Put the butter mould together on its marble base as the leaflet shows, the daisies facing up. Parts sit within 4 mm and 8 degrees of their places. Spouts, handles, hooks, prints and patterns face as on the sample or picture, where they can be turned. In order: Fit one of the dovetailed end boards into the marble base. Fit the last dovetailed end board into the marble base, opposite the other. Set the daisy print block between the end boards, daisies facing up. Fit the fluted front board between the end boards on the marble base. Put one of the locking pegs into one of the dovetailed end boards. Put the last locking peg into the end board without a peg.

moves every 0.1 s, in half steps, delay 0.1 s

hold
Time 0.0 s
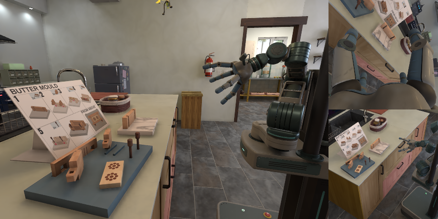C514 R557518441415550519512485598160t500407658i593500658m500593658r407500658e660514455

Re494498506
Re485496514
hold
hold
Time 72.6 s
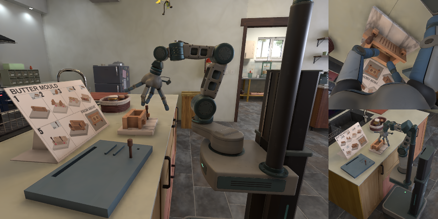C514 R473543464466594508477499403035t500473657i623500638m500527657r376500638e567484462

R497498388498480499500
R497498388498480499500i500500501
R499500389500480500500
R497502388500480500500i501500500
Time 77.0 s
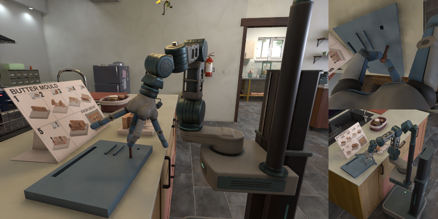C514 R471558379464593490526500403012t500485657i623500639m500516657r378500640e533481442

R500490500t500519488i493500506r507500505
R500474500t500519489i493500505r507500505
R502460515500502500500i493500505r507500505
R502450540500504500500i493500505r507500505
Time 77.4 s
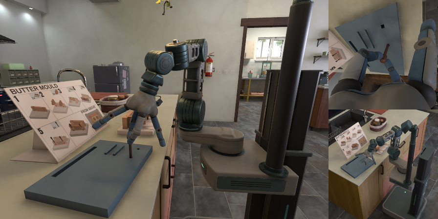C514 R471553380463593491525500403011t500486656i613500647m500516657r387500647e533481444

R502450568500506500500i493500505r507500505
R500456588500510500500i493500505r507500504
R501466599501514498500i495500503r507500504e532504558
R502470601501516498500i499500501r507500504
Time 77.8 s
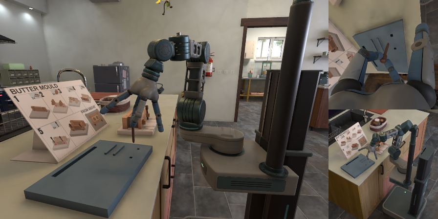C514 R471544397463593493519500402011t500486656i606500652m500516657r395500652e540483455

R502472603500516500500i501500499r507500504
R501474601500516500500i500500499
R502476603502516501500i502500499
R501476605502516501500
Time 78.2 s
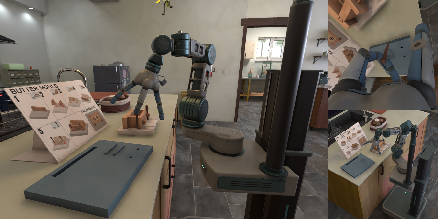C514 R472538419463593497508499400011t500486656i606500652m500516657r402500656e549485465

R502480603500516500500i497500501
R502482603500516500500i499500500
R502484601502514501500
R500488594502510501500i496500502
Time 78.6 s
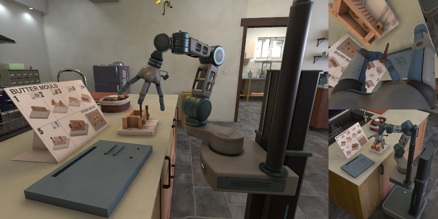C514 R472534438462593500498499400011t500486656i605500652m500516657r402500656e558485467

R500500575502508501500
R500512546i494500503m500470480
R500516519
R500510506i496500502
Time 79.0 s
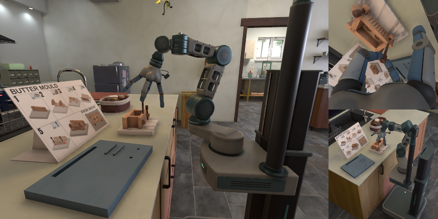C514 R473535452462593503493500400011t500486656i601500654m500516657r402500656e566485465

hold
hold
hold
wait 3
R496508499496502499500
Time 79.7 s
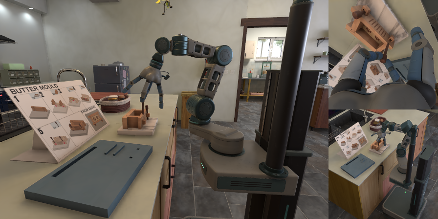C514 R473536452462593503493500400011t500486656i598500656m500516657r402500656e566485465

R494518498495502496500
R498526499495500496500
R501528498
R500526500
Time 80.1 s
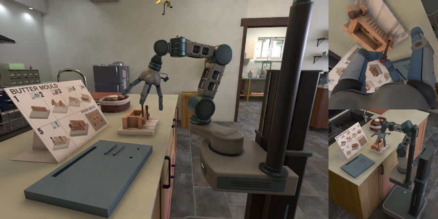C514 R472540452464593500493497400011t500486656i598500656m500516657r402500656e566484463

R500524500
R500526500
R500530500
R500538500
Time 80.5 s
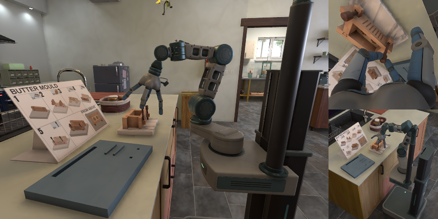C514 R472545452464593500493497400011t500486656i598500656m500516657r402500656e567484463

R500544500
R500544500
R500540500
R498530499
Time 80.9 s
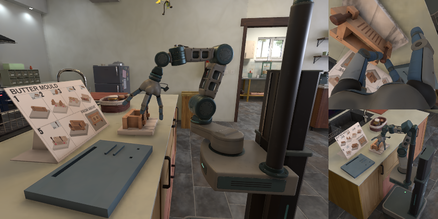C514 R472552452464593500493497400011t500486656i598500656m500516657r402500656e567484463

R500520500
R500514500
R500508500
R498506499
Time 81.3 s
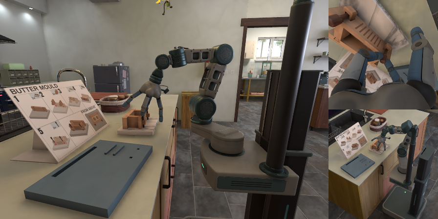C514 R472553452463593500493497400010t500486656i598500656m500516657r402500656e567484463

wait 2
Rt500510495m500484492
Rt500500499m500501500
Rt500498500m500502500
Rt500496500m500504500
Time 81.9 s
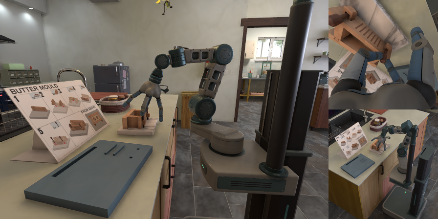C514 R472553452463593500493497400013t500485656i598500656m500517657r402500656e566484463

Rt500489501i508500496m500510500r493500496
Rt500477501i515500491m500524500r485500491
Rt500475501i520500487m500524500r482500488
Ri517500488r486500490
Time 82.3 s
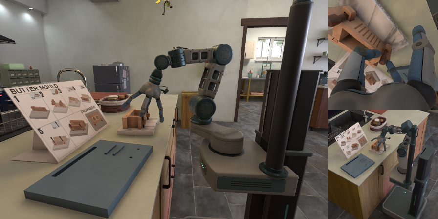C514 R472554452464593500493497400045t500468657i607500651m500532657r393500651e566484463

Ri512500491m500508500r488500491
Ri507500494r491500493
Ri504500496
Rr496500497
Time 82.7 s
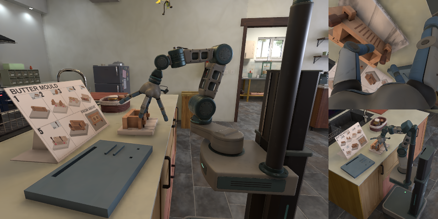C514 R472554452464593500493497400069t500456657i621500641m500544657r380500641e566484463

R502492501
R502478501i501500499
R506456500
R517438499
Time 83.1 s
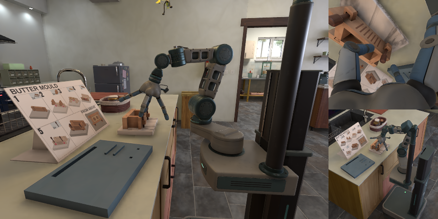C514 R472550452464593500493497400070t500456657i623500638m500544657r376500638e567485463

R530430497
R542432498
R543446496
R534464498e498508535
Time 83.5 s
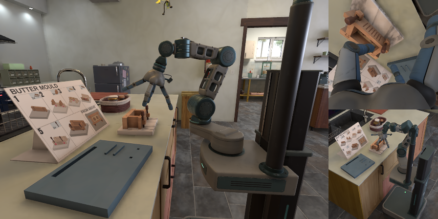C514 R479536452463593500493497400070t500456657i624500638m500544657r376500638e572488467

R520482498e486500531
R509494499e485496516
R502498499e490500505
Re494500500
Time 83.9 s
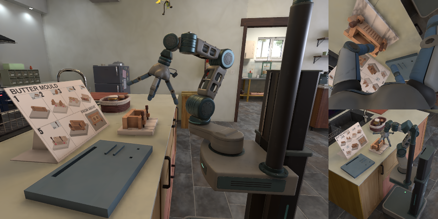C514 R483532451464593500493497400070t500456657i624500638m500544657r376500638e571488472

hold
hold
hold
hold
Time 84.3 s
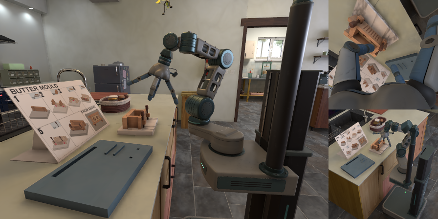C514 R483532451464593500493497400070t500456657i624500638m500544657r376500638e570489472

hold
hold
hold
hold
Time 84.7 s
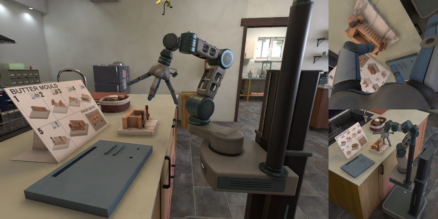C514 R483532451464593500493497400070t500456657i624500638m500544657r376500638e570489472

hold
hold
hold
hold
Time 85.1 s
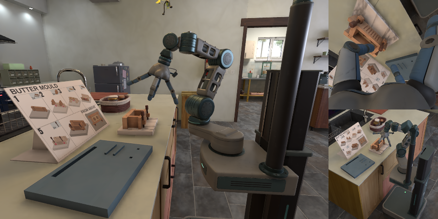C514 R483532451464593500493497400070t500456657i624500638m500544657r376500638e570489472

done
